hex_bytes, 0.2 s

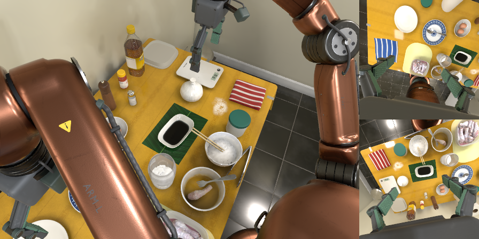R 95 475 554, 0 100 -1, -47 -1 -88, 132. L -189 465 135, -1 100 0, 46 0 89, 138. Camera 928, 3 83 56, 100 -4 0

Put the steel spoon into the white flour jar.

77A8AF8E777E87B8E62B17C286F8DE7928A98DF000
